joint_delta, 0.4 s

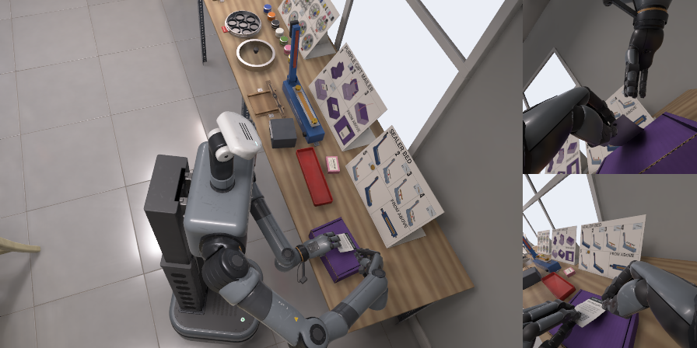R joints 57 40 -75 75 135 -36 -18, 549 19 965, -48 57 -67, 76 65 0, 0, tips 17 41 124, 24 52 125, 6 54 125, -13 52 121. L joints -1 8 -56 93 92 86 -89, 471 59 932, 69 44 -58, -52 -26 -81, 0, tips 16 -40 122, 24 -53 123, 6 -53 125, -13 -48 120. Torso joints 817. Base. Camera 145 -560 2458, 1 51 -86, 99 9 6

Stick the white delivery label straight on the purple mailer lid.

R506417459482470579534500t501505499i500497499m500499500r500499500 L500475484429485515550500t500490496i499506497m500505497r500500500 T501 B500500500
